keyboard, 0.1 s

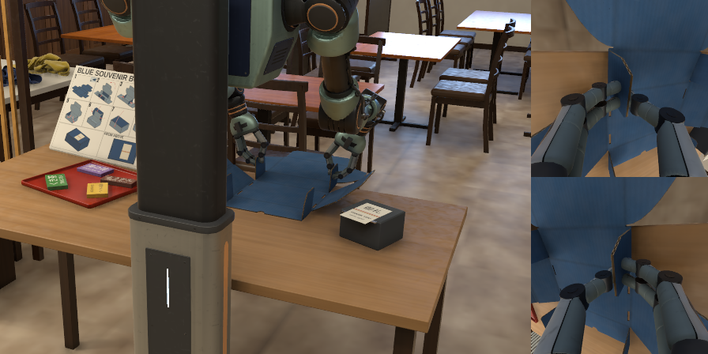R 220 654 1922, -36 91 19, 85 40 -33, 0, tips 0 -6 145, 12 10 146, -12 9 146. L -5 654 2015, 39 91 -11, 84 -40 -37, 0, tips 0 11 144, 12 -6 146, -12 -5 145. Base. Camera 715, 1 33 94, 100 -3 0

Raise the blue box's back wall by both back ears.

R> a1 r1 s4 i3 l2 L> a1 r1 s3 i4 l2
